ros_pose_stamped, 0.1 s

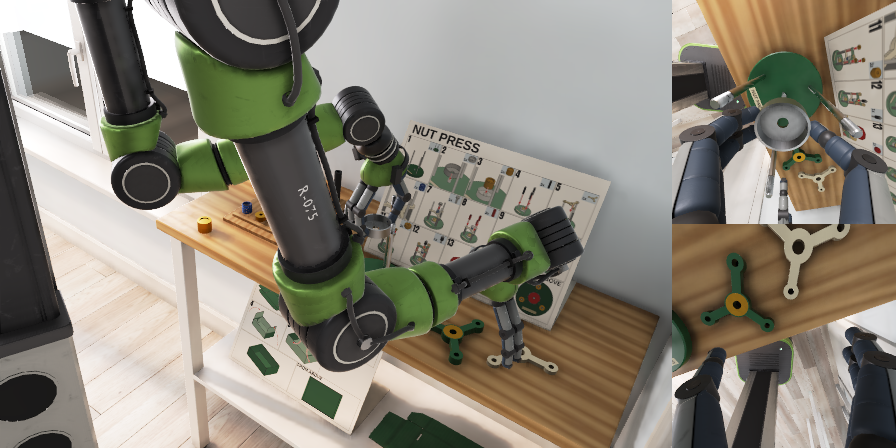R 531 -148 99, 0 0 -100, 13 -99 0, 126, tips 0 -75 146, 12 74 147, -12 74 147. L 504 116 164, -2 0 -100, 100 1 -2, 51, tips 0 34 145, 12 -34 147, -12 -34 147. Base. Camera -88 -629 770, 47 70 -55, 85 -52 7
right_pose: {position: {x: 0.5307, y: -0.1476, z: 0.0987}, orientation: {x: -0.998, y: -0.063, z: 0.000, w: 0.001}}
right_gripper: {position: 0.1261}
right_thumb: {thumb_x: 0.0000, thumb_y: -0.0749, thumb_z: 0.1456}
right_index: {index_x: 0.0115, index_y: 0.0737, index_z: 0.1467}
right_middle: {middle_x: -0.0115, middle_y: 0.0737, middle_z: 0.1467}
left_pose: {position: {x: 0.5041, y: 0.1158, z: 0.1645}, orientation: {x: -0.704, y: -0.710, z: 0.008, w: 0.005}}
left_gripper: {position: 0.0509}
left_thumb: {thumb_x: 0.0000, thumb_y: 0.0338, thumb_z: 0.1451}
left_index: {index_x: 0.0115, index_y: -0.0340, index_z: 0.1466}
left_middle: {middle_x: -0.0115, middle_y: -0.0343, middle_z: 0.1466}
base: {forward: 0.0000, left: 0.0000, turn_left: 0.000}

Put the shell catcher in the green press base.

right_pose: {position: {x: 0.5305, y: -0.1476, z: 0.0988}, orientation: {x: -0.998, y: -0.063, z: 0.000, w: 0.001}}
right_index: {index_x: 0.0115, index_y: 0.0736, index_z: 0.1468}
left_pose: {position: {x: 0.5041, y: 0.1161, z: 0.1179}, orientation: {x: -0.704, y: -0.710, z: 0.007, w: 0.004}}
left_gripper: {position: 0.0362}
left_thumb: {thumb_x: 0.0000, thumb_y: 0.0215, thumb_z: 0.1427}
left_index: {index_x: 0.0115, index_y: -0.0228, index_z: 0.1447}
left_middle: {middle_x: -0.0115, middle_y: -0.0225, middle_z: 0.1447}
